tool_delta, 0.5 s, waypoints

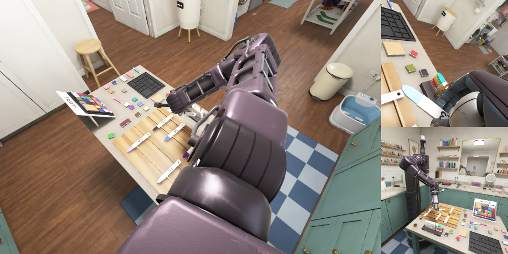R -42 592 482, -6 100 3, 22 -1 98, 14, tips 12 25 104, 19 52 106, 5 52 105, -8 35 47, -18 35 43. Base. Head -64 56. Camera 706, 0 83 56, 100 0 0

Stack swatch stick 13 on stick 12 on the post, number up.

R477575499498499545486t500509498i500497499m500496498r500499501l500500500 B500500500 E500500
